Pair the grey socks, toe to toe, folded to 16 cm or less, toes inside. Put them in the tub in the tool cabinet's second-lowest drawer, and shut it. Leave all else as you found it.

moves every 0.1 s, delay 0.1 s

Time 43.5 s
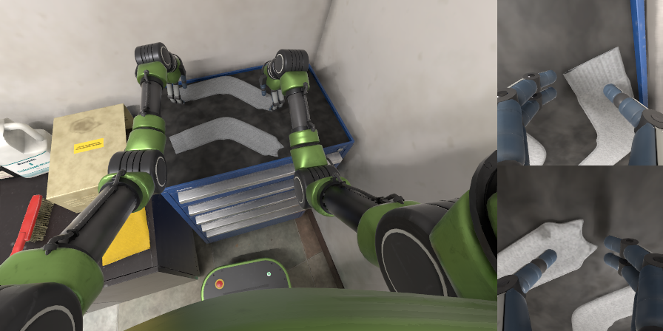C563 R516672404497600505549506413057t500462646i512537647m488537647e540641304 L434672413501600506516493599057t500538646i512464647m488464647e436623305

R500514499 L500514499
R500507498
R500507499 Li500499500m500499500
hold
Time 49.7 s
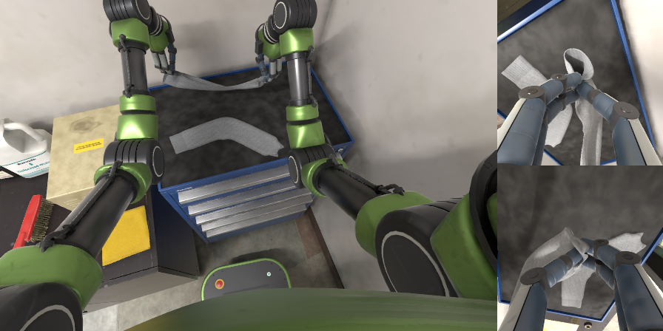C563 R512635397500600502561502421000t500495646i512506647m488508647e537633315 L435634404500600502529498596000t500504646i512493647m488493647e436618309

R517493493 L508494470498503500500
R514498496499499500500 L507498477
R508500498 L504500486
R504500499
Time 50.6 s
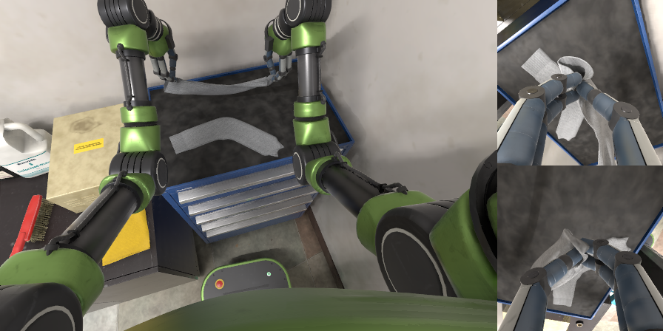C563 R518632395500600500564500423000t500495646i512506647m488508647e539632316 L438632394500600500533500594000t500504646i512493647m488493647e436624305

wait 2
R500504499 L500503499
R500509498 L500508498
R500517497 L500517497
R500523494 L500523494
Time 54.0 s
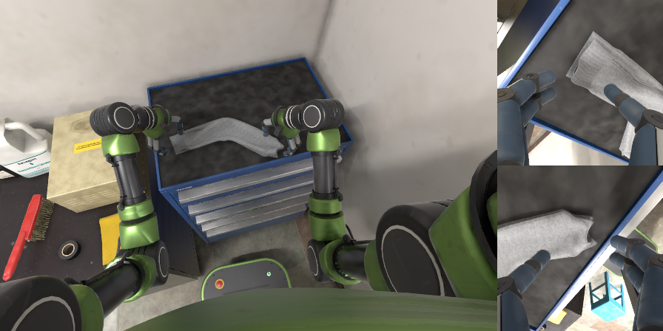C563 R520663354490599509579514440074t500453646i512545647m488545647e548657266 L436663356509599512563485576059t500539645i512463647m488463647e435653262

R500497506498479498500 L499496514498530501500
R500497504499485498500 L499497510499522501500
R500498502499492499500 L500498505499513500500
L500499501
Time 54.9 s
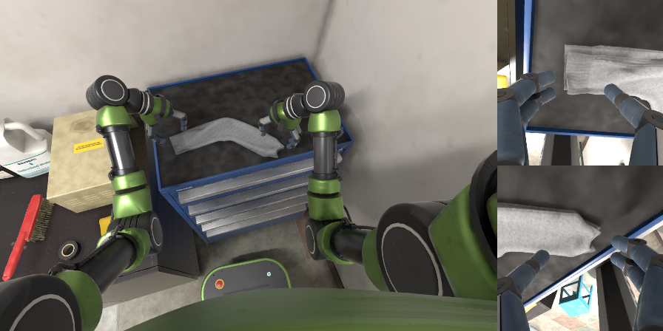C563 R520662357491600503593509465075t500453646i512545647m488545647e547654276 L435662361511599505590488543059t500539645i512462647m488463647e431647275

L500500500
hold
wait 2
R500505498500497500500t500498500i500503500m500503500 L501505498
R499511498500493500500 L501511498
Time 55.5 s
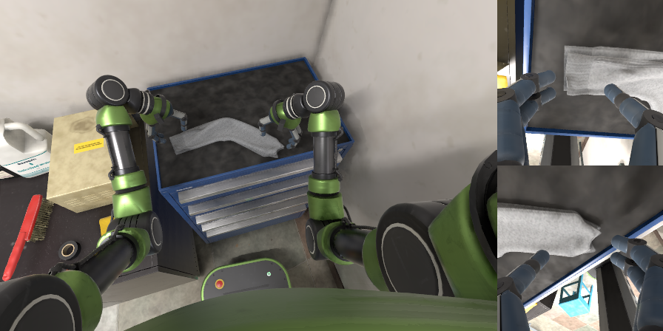C563 R520662357491600503593509465075t500453646i512545647m488545647e547654276 L435662362511599505590488543059t500539645i512462647m488463647e431647276

R498520498500489500500i500502500 L501520497
R498526498500487500500 L501526497
R498527498500489500500 L501527497
R499524498500492500500 L500523497
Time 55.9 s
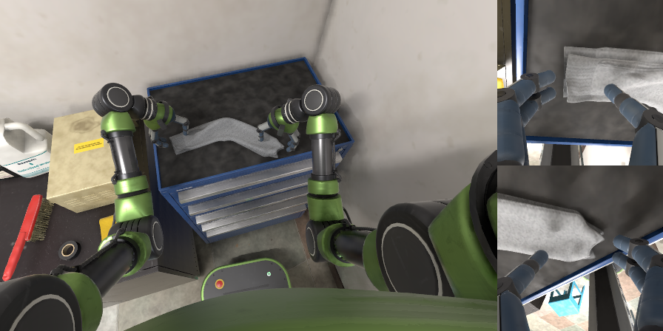C563 R520669356491600502597509477079t500451646i512548647m488548647e548655275 L435669361511599505590488543059t500539645i512462647m488463647e431648273

R500517499 L500516498
R500511499 L500510499
L500505499
R500503499t500504500i500496500m500496500 Lt500496500i500504500m500504500
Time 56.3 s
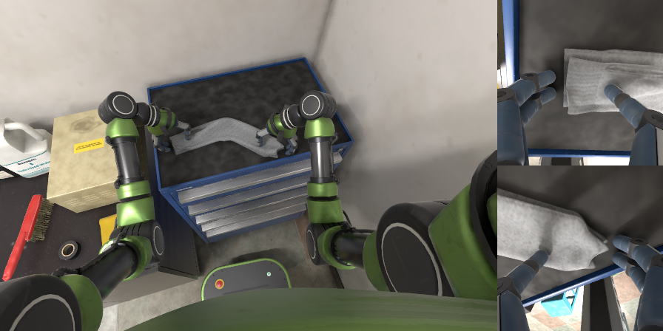C563 R519674356491600502598509482079t500451646i512548647m488548647e548655273 L435674361511599505590488543059t500539645i512463646m488463646e432649271

R499503500t500505500i500495500m500495500 L501503500t500495500i500505500m500505500
R498503500t500505500i500495500m500495500 L503503501500500500500t500495500
R496503500t500505500i500495500m500495500 L504503501t500495500i500505500m500505500
R496502500t500505500i500495500m500494500 L505503501t500495500i500505500m500505500
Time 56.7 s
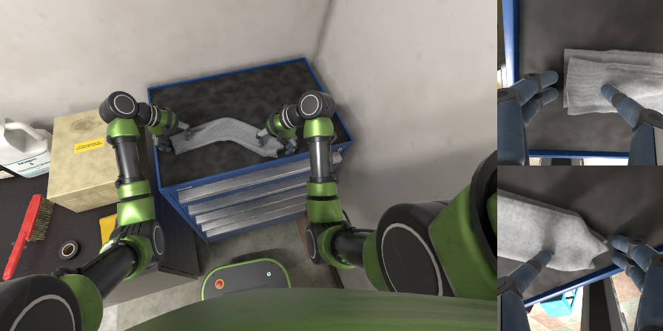C563 R519675357492600501598508482073t500456646i512545646m488547646e547655274 L435675362510599505590489543051t500534646i512466646m488465646e432649272

R495502500t500505500i500494501 L505503501t500495500
R495502500t500505500m500494501 L505503501t500495500i500504501m500504501
R495502500t500505500m500495501 L505503501t500495500i500504501m500504501
R495503500t500505500i500495500m500495500 L505503501t500495500i500504501m500504501
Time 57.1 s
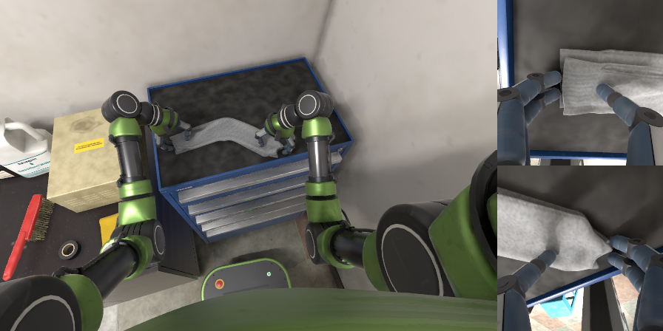C563 R518675357492600502598508482064t500462646i512545647m488541647e547655274 L437675362510599505590489543042t500528646i512470646m488468646e432649272

R495503500t500505500m500495500 L505503501t500495500i500505500m500505500
R495503500t500505500m500495500 L505504502t500495500i500505500m500505500
R495503500t500505500i500495500m500495500 L505504502t500495500i500505500m500505500
R495503500t500505500i500495500m500495500 L505503502t500495500i500505500m500505500
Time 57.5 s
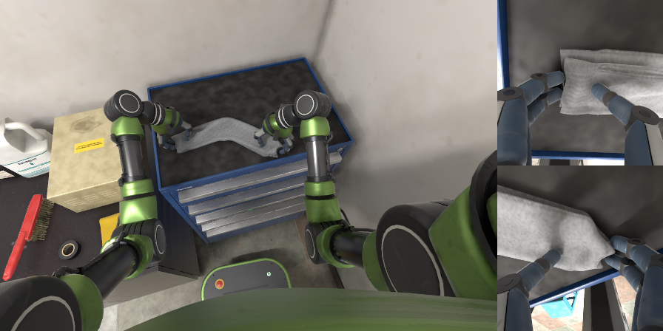C563 R517675357492600502598508481056t500468646i512544646m488538646e547655275 L438675363510599505590489543032t500522646i512473647m488472646e433649272

R495503500t500505500i500495501 L505503501t500495500i500505500
R496503500t500505500i500494501m500495500 L505503501t500495500i500505500m500504500
R496503500t500505500m500495500 L505503501t500495500i500505500m500504500
R495503500t500505500i500495500m500495500 L505503501t500495500
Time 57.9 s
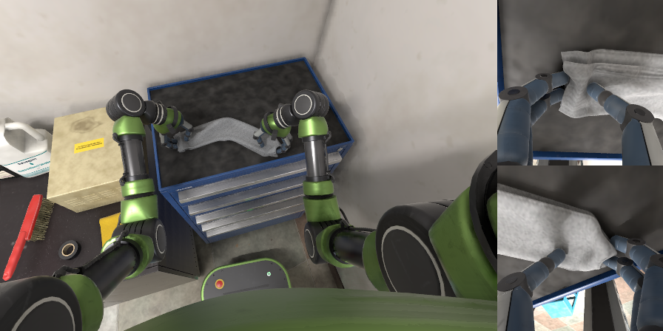C563 R515675358492600502598508481047t500474646i512544646m488533646e547655275 L439675363510599505590489543022t500516646i512479646m488476646e433649273

R495503500t500505500i500499500m500495500 L505503502t500495500i500504501m500504501
R495503500t500505500m500495500 L505503501t500495500i500504501
R495503500t500505500i500499501m500495500 L504503501t500495500i500505500m500504501
R495503500t500506500i500499501m500495500 L504503501t500495500i500506500m500505500
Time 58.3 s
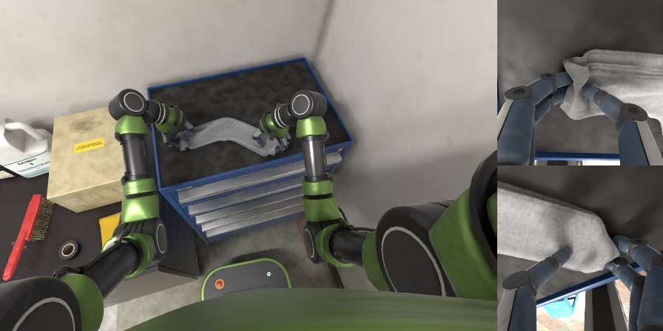C563 R514675358492600502598508482040t500480646i512546646m488528646e546655275 L441675364510599505590488543012t500510646i512483647m488479646e433649273

R495503500t500506500i500499501m500495500 Lt500495500i500506500m500505500
R495503500t500506500i500498501m500495500 Lt500495500i500506500m500505500
R495503500t500506500i500498501m500495500 Lt500499500i500507499m500505500
R495504500t500506500i500498501m500495500 L500504499i500508499m500505500
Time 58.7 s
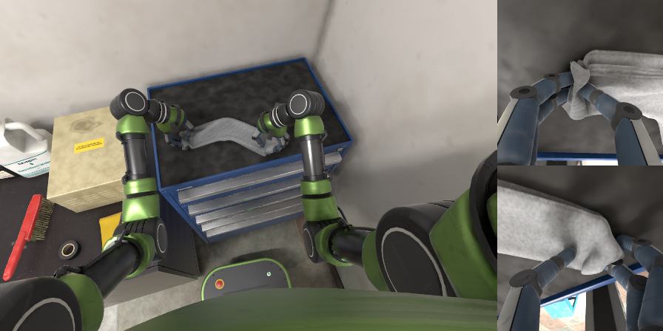C563 R512675358492600502598508481033t500487646i512551646m488522646e546655276 L441675365511599505590488543005t500506646i512486648m488483647e434648273

R495504500t500506500i500498501m500495500 Li500508499m500506500
R496504500t500506500i500498501m500495500 Li500503499m500507500
R496504500t500506499i500498501m500495500 Lm500507499
R497504500t500506499i500497501m500495500 Lm500508499
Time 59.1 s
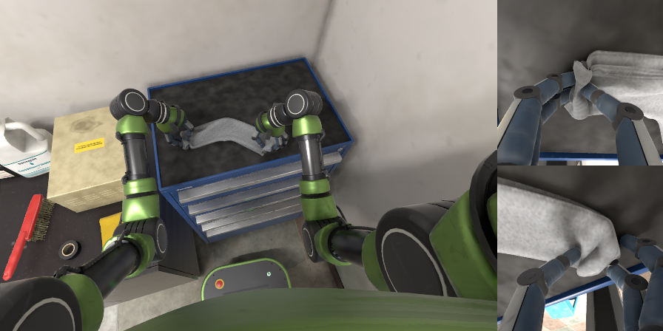C563 R511675359493600502598508482026t500493646i512556646m488517647e546655276 L441675365511599506590488543004t500508646i512488648m488487648e434648273

Ri500497501m500495500 Lt500498499m500508499
R498503499m500494500 L501503499t500494498i500506498m500506498
R498498500m500494500 L502499499t500485493i500513495m500512495
R497492500i500496501m500493499 L503493500t500477487i500520491m500518491
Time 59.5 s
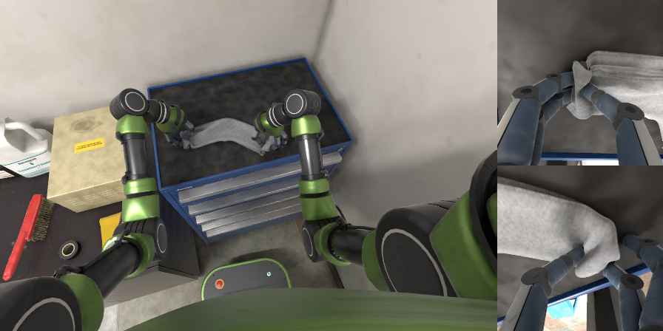C563 R511675359493600502598508481022t500497646i512558645m488513648e545655276 L441675365511599505590488543003t500508646i512488648m488489648e434648273

R496483501t500502500i500497501m500492499 L505483500t500474484i500522489m500521489
R495475501m500492499 L505475500t500475485
R496474500m500491498 L505474499t500476486i500519491
R496479499i500498501m500495498 L504479499
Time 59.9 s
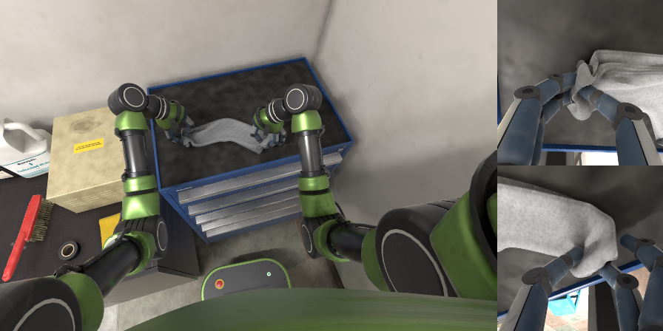C563 R509669358491600502598509481020t500496647i512555646m488510649e545654277 L443669364511599505590488543000t500507645i512490647m488490647e434648274

R498487499t500513494i500490501m500488495 L503487499
Rt500521488i500482500m500482491
Rt500526483i500479499m500476488
Ri500484499m500475488
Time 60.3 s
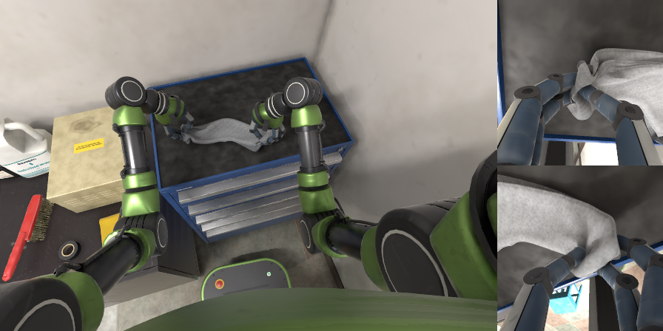C563 R508665359491600502598509481010t500499645i512543647m488511648e544653280 L444665364511599505590488543000t500507645i512490647m488490647e434647276

Rt500521486i500489499m500472488
Rm500471487
Ri500496499m500469486
Ri500497499
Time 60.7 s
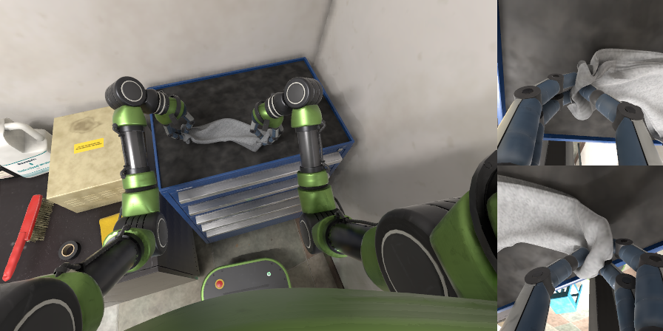C563 R508665359491600502598509481001t500503643i512530646m488512650e544653280 L444665364511599505590488543000t500507645i512490647m488490647e434647276

hold
Rm500469485
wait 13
R498497500 L499501499502500497500
R496494501 L498504498504500493500
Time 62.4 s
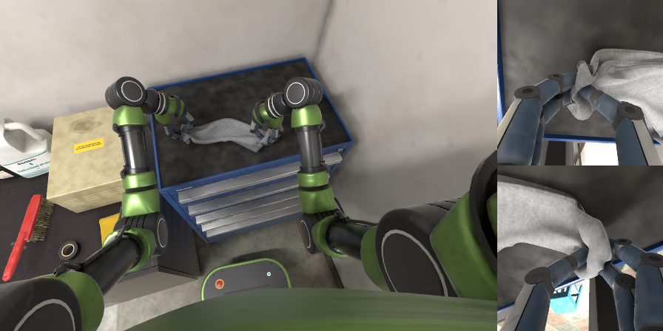C563 R508665359491600502598509481000t500503643i512528645m488512650e544653280 L444665364511599505590488543000t500507645i512490647m488490647e434647276

R492489502 L495509497507499486500
R488485503 L492513496510499480500
R483482505500501499500 L491515496511500476500
R477481507500502499500 L491515496511500476500
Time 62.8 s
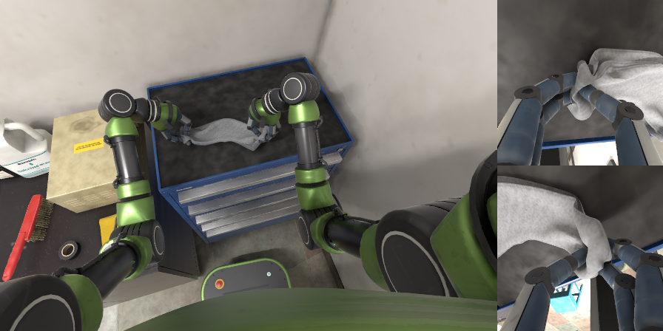C563 R505661360491600501598509481000t500503643i512528645m488512650e543652282 L442668364527595514586470541000t500507645i512491647m488491647e432649271

R470481510499505497500 L494512497509500481500
R463483513499507496500 L496509497507500487500i500519491
R457485515499509495500 L498504499504500493500m500519491
R452489516499510495500 L499501499
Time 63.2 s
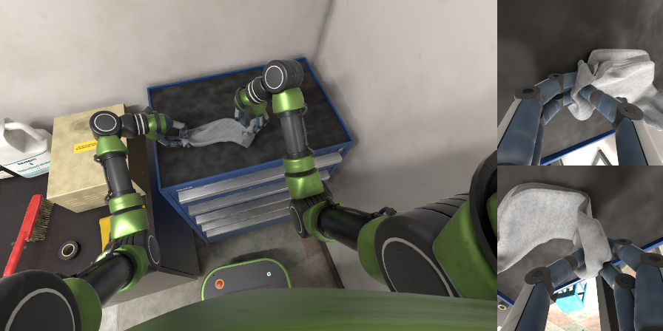C563 R495656364495600501597505476000t500503643i512528645m488512650e538649290 L441672363547585523577448537000t500507645i512491646m488491646e430651265

R450494516499509496500
R450500516500506497500
R454508516501504499500
R459515515501504500500
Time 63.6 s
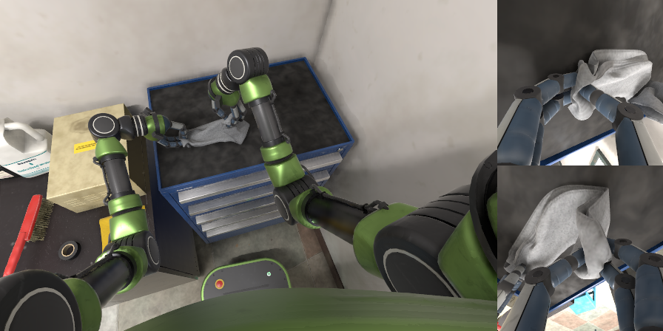C563 R478654370500600499594499466000t500503643i512528645m488512650e529644297 L441672363548584523576446537000t500507645i512491646m488491647e430651264

R466522512501506500500
R473527510501508500500
R480530508501509500500
R485530507501509501500
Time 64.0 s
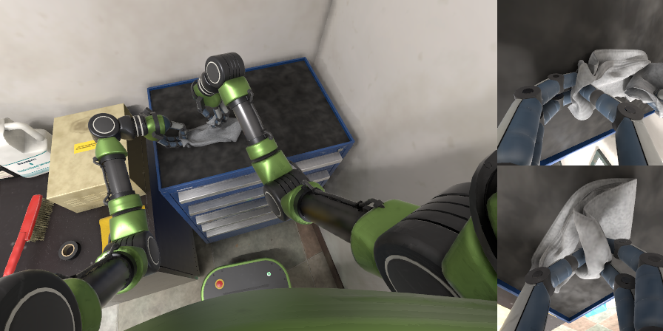C563 R466662374501600500591499460000t500503643i512528645m488512650e523641299 L441672363548585523576447537000t500507645i512491646m488491647e430651264

R490524505501508501500
R493517503500506501500m500469485
Rt500509493i500497500m500477489
R499501500t500491500i500493501m500493494
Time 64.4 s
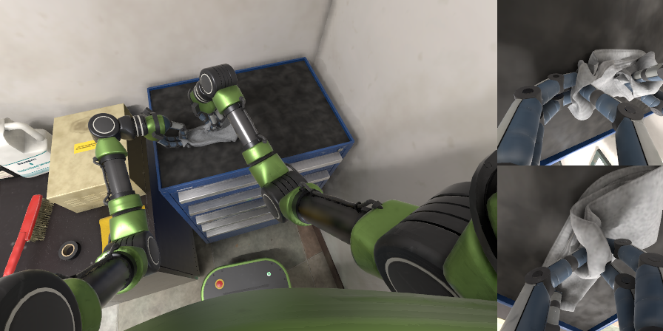C563 R462670376501600499588499452000t500503643i512528645m488512650e521641298 L441672363548585523576447537000t500507645i512491646m488491647e430651264

Rt500479502i500491501m500505496
R501495499t500483503i500488501m500503497
R502491498t500477503i500500501m500513499
R503483498t500491501i500501500m500507500
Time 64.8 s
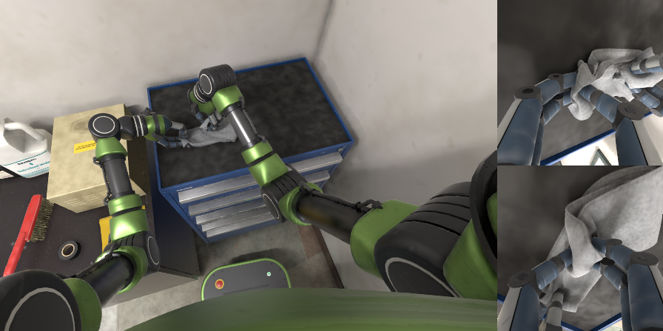C563 R462669376500600499587500451013t500485645i512518647m488514646e521641298 L441672363548585523576447537000t500507645i512491646m488491647e430651264

R506473498501500500500t500488500i500510500m500512500
R510465497502499500500t500485500i500517500m500517501
R521466494504496500500t500478500i500523500m500523500
R534472490507493500500t500475500i500526500m500526500
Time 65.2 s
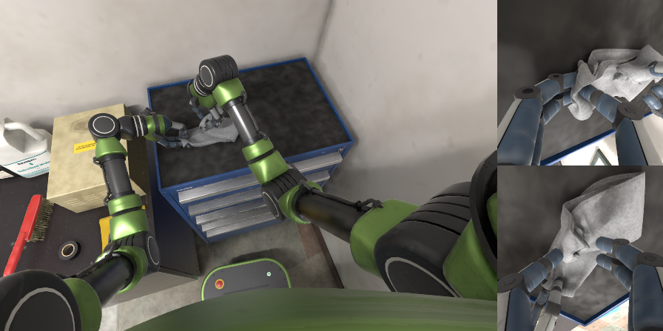C563 R464660376500600501588500452046t500467646i512531647m488531647e521640299 L441673363548584523576447537000t500507645i512491646m488491647e430651264

R549483487510490499500t500474500i500527500m500527500
R560492485513488499500t500476500i500523500m500525500
R565497483514486499500t500481500i500521499m500522499
R567499483514486499500t500489500i500514499m500514499
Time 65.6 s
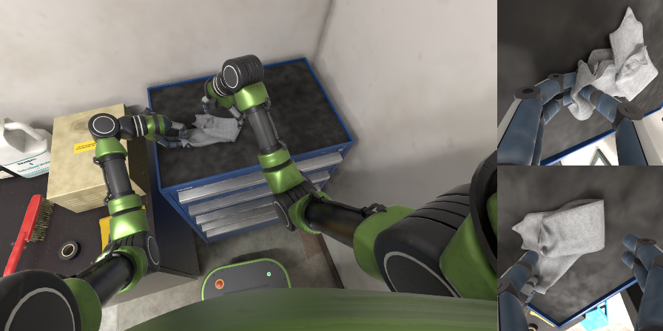C563 R480655372500599514593505463110t500435646i512562648m488563647e528645294 L441672363548584523576446537000t500507645i512491646m488491647e430651264

R566499483514486499500t500493499i500509499
R566499483514486499500i500503500
R566499483514486499500
R567499483514486499500
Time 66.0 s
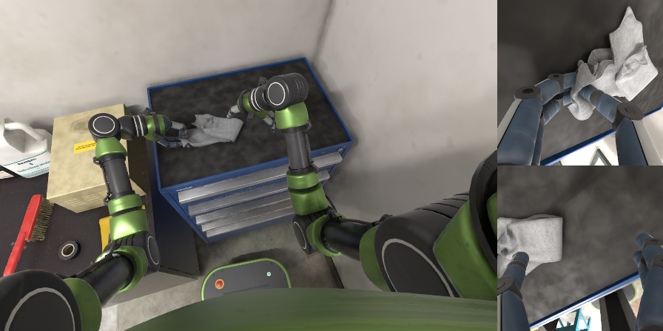C563 R503654367496595530598510481126t500426645i512574646m488574646e540653281 L441672363548584523576447537000t500507645i512491646m488491647e429651264

R566499484515486499500t500499500
R566499484515486499500
R563500484514486499500
R560500485513487499500
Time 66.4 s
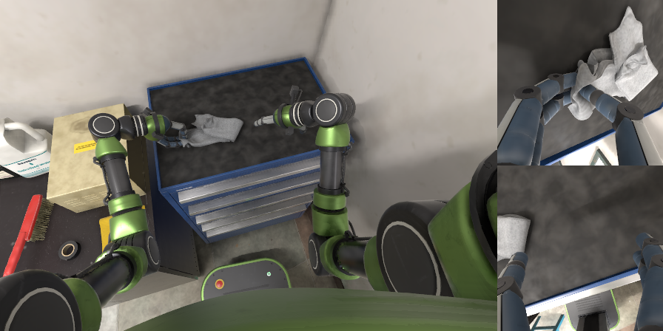C563 R525654362490588546599511499126t500425645i512574647m488574646e549656267 L441672363548585523576447537000t500507645i512491646m488491647e429651264

R548500488510490499500
R535500491507493499500
R519500495
hold
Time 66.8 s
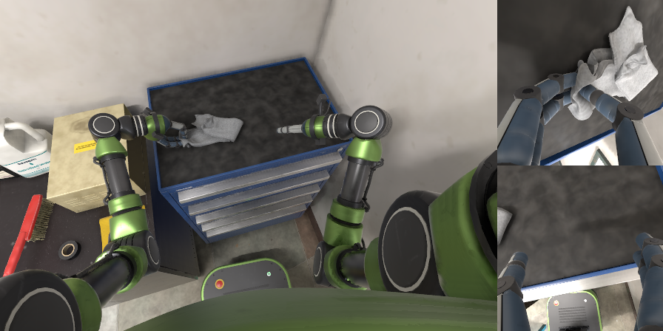C563 R541654359485582555599510513126t500425645i512574647m488574646e551657260 L440672364548585523576447537000t500507645i512491646m488491647e429651264

R501500499500500500500
R500499499
R500499499
R500499499t500503500i500498500m500497500
R495499501499501499500t500512500i500489500m500488500
R487500504497503499500t500512500i500489500m500488500
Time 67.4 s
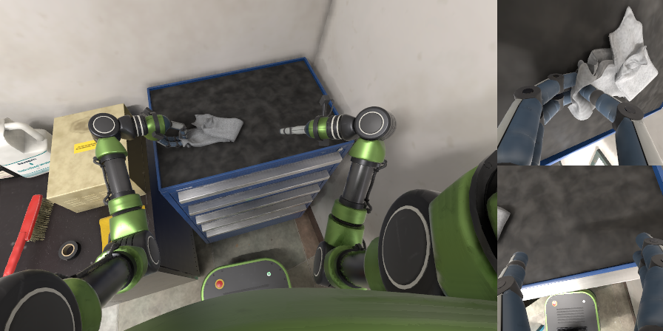C563 R542654358484582555599510513126t500426645i512573647m488573646e551657260 L440672364548585523576447537000t500507645i512491646m488491647e429651264

R473500510493505499500t500511500i500490500m500489500
R460500515490508498500t500511500i500490500m500488500
R448500520487510498500t500512500i500489500m500488500
R440501522485512497500t500510500i500490500m500495500
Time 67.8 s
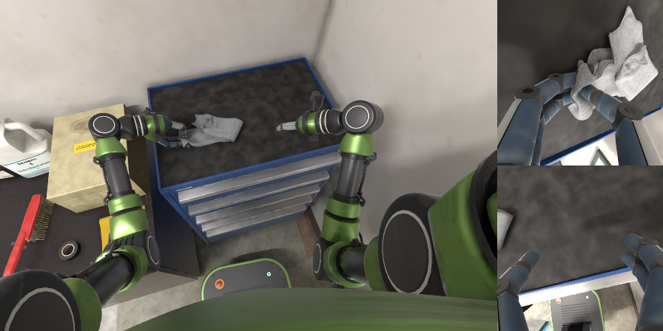C563 R535654361488586550599509507100t500441646i512559647m488557647e550657264 L440672364548585523576447537000t500507645i512491646m488491647e429651265

R436500523484513497500t500504500i500497500m500496500
R434500524484513497500t500502500i500496500
R435500524484513497500t500504500i500498500m500496500
R435500524484513498500t500501500i500500499m500499500
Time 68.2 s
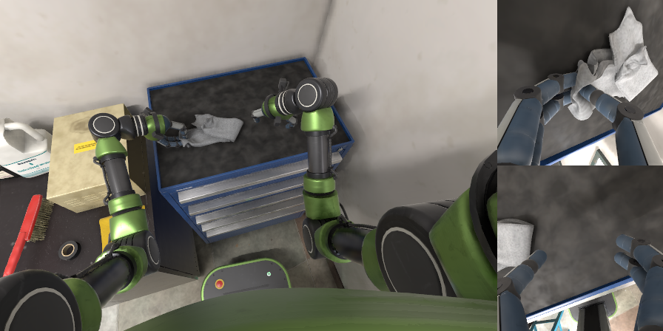C563 R514655369499594534599505491084t500449646i512551647m488550647e545654279 L441672364548585523576447537000t500507645i512491646m488491647e429651264

R436501523484513498500t500504500i500498500m500497500
R436501522485513498500t500499500i500499500m500501500
R437503519486512497500i500499500m500501500
R439504515488511497500m500501500
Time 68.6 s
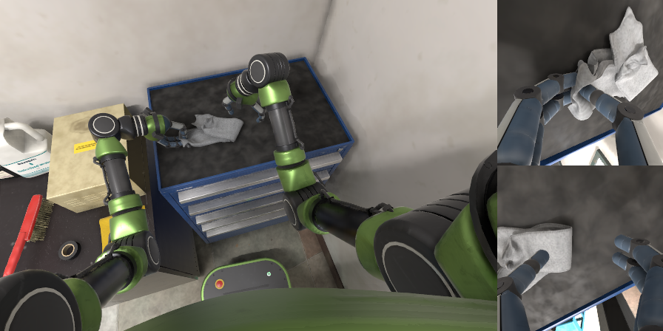C563 R492656377506599514597498475078t500452646i512549647m488548647e533645296 L441672363548585523576447537000t500507645i512491646m488491647e430651264

R441507510491509497500
R443508506493507496500
R446509504494506496500
R451509503495505497500
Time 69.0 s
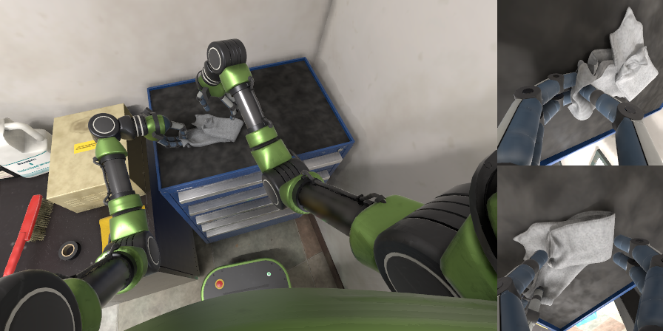C563 R471658381511599500593489465080t500451646i512548647m488549647e520635305 L441673363548585523576447537000t500507645i512491646m488491647e430651264

R461507502496504498500
R473505501498503499500
R485502500
R495501499500501500500
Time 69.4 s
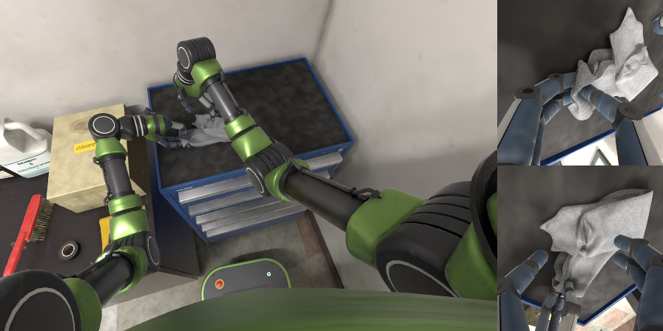C563 R456661382515599493590483460080t500451646i512548647m488549647e511627310 L441673363548585523576447537000t500507645i512491646m488491647e430651264

hold
hold
R501499499
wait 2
R501499500
R502499500
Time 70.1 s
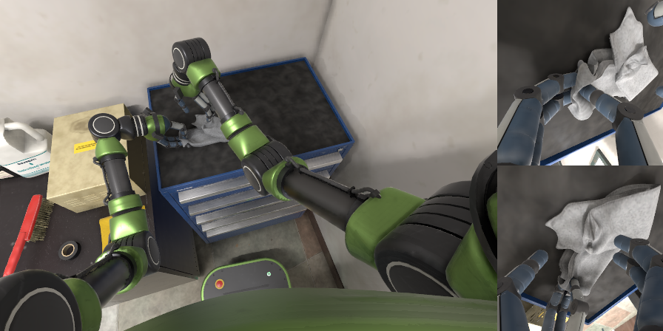C563 R454661382515599493590483460080t500451646i512548647m488549647e510626310 L441673363548584523576447537000t500507645i512491646m488491647e430651264

hold
hold
hold
R501504499
R501510499
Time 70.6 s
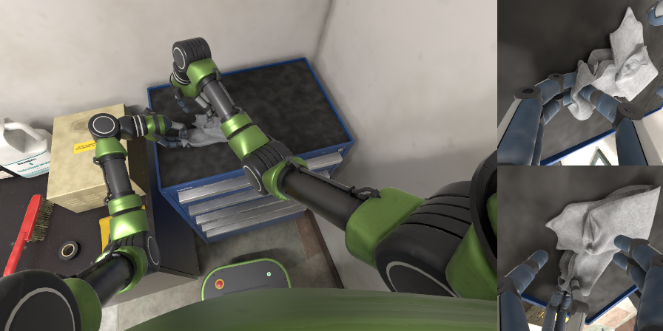C563 R454661382515599493590483460080t500451646i512548647m488549647e510626310 L441672363548585523576447537000t500507645i512491646m488491647e430651264

R502519500
R502525500
R502526500
R502523499
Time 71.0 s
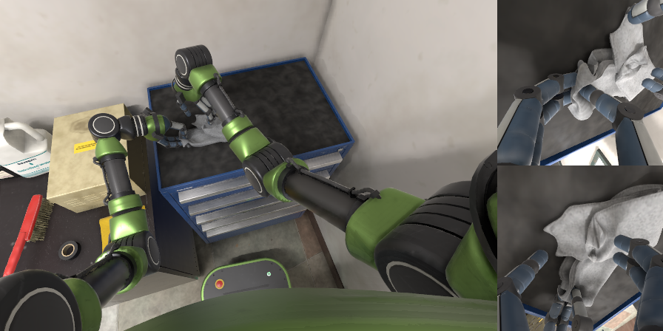C563 R455668383515599493590483460080t500451646i512548647m488549647e510627310 L441672363548585523576447537000t500507645i512491646m488491647e430651264

R501517499
R501511499
R501505499
Rt500503500i500496500m500496500
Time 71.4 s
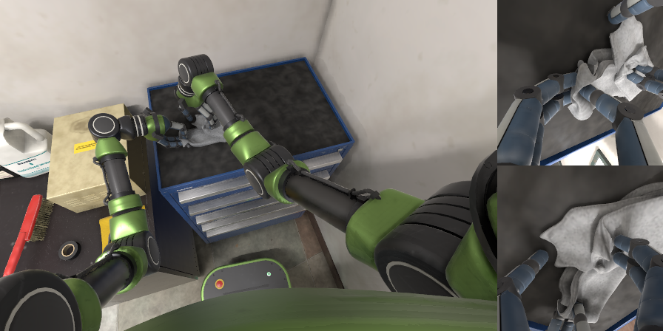C563 R454673383515599493590483460079t500452646i512548647m488549647e511628309 L441672363548585523576447537000t500507645i512491646m488491647e430651264

Rt500505500i500495500m500495500
R503502498i500495500m500495500
R505502498t500505500i500495500m500495500
R506502497t500505500i500495500m500495500
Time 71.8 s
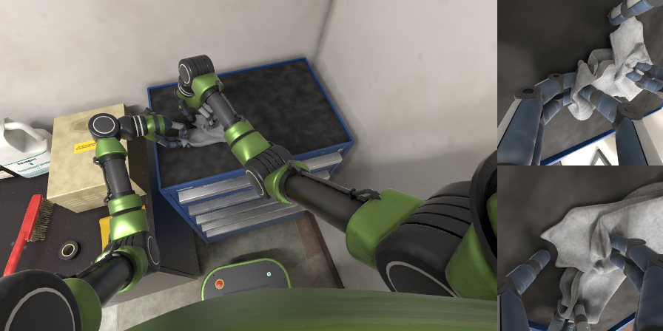C563 R455674383514599494590484460073t500454645i512544647m488544647e511629309 L441673363548584523576447537000t500507645i512491646m488491647e430651264

R506502497t500505500i500495500m500495500
R506502496t500505500i500495500m500495500
Rt500505500i500495500m500495500
R505502497t500505500i500495500m500495500
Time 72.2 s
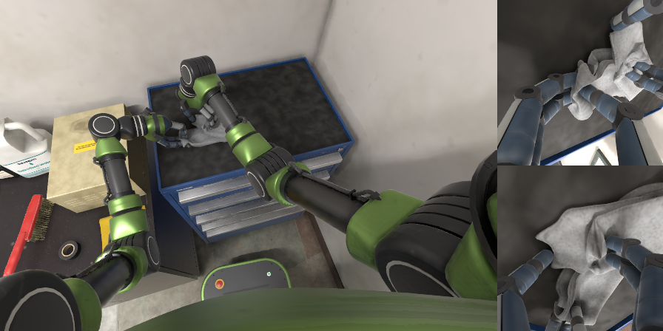C563 R456674382514599494590484460063t500458645i512538647m488538647e512630308 L441672363548584523576447537000t500507645i512491646m488491647e430651264

R505502497t500505500i500495500m500495500
R506502497t500505501i500495500m500495500
R506502497t500505501i500495500m500495500
R506501497t500505500i500495500m500495500
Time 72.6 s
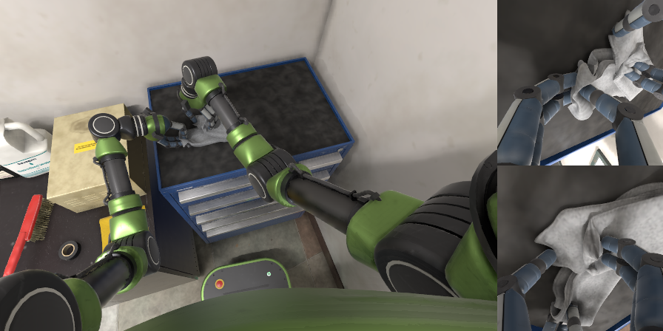C563 R457674382514599494590484460053t500462645i512533647m488533647e513630308 L441673363548584523576447537000t500507645i512491646m488491647e430651264

R505500497t500505500i500495500m500495500
R505499497t500505500i500495500m500495500
R504496498t500505500i500494500m500494500
R504495498t500505500i500494500m500494500
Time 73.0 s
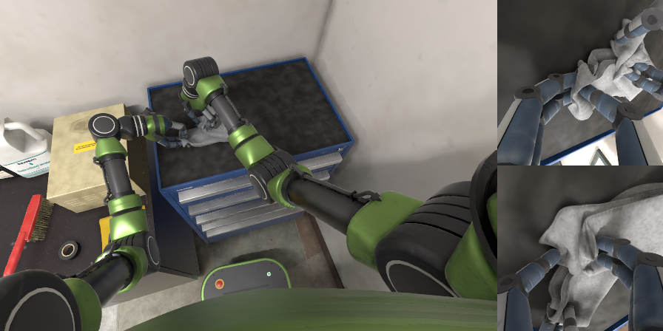C563 R458674381515599493590484460042t500468646i512527647m488528647e513631307 L441673363548585523576447537000t500507645i512491646m488491647e430651264

R503494498t500505500i500494500m500494500
R503496498t500505500i500494500m500494500
R503497498t500505500i500494500m500494500
R503498498t500505500i500494500m500494500
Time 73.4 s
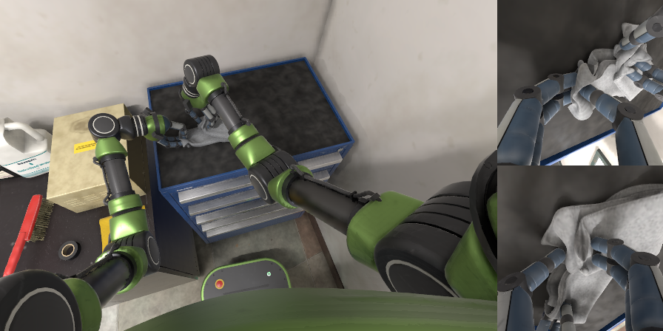C563 R459672381515599493590483460029t500474646i512520647m488521647e513631307 L441672363548585523576447537000t500507645i512491646m488491647e430651264

R503499498t500505500i500494500m500494500
Rt500505500i500494500m500494500
R503500498t500505500i500494500m500494500
R503499498t500505500i500494500m500494500
